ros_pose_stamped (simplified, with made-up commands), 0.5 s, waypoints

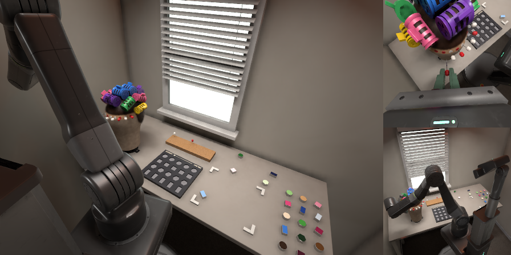R 362 334 265, 32 -39 -86, -76 -64 1, 10. Base. Camera -204 -259 672, 81 18 -56, 26 -96 6
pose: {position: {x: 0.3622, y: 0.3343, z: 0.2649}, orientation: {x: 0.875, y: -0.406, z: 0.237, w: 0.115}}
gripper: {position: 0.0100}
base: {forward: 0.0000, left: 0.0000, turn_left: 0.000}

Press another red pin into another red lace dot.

pose: {position: {x: 0.3728, y: 0.3335, z: 0.2549}, orientation: {x: 0.869, y: -0.414, z: 0.244, w: 0.120}}
gripper: {position: 0.0000}
base: {forward: 0.0000, left: 0.0000, turn_left: -0.001}
